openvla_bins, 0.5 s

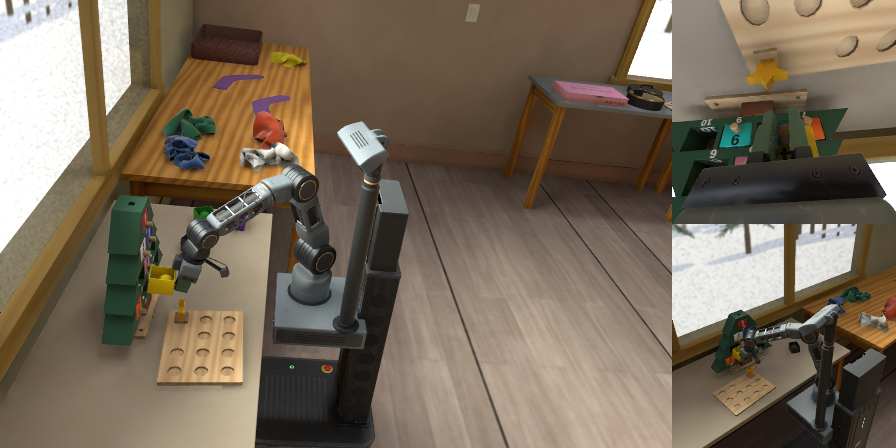R -455 181 1736, -42 81 41, 18 52 -84, 15. Base. Camera 1261, 13 -85 -51

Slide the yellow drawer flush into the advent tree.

118 127 127 130 130 129 0 128 128 128
